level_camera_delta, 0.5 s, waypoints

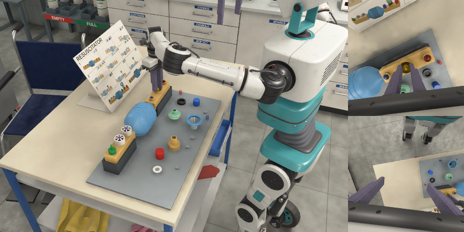R 235 601 1405, 0 100 0, -64 0 -77, 128. L -84 869 1255, 0 100 0, 63 0 78, 23. Base. Camera 984, -1 64 77, 100 1 0

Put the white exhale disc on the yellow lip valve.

R500500500 L503447443500500500525 B500500500
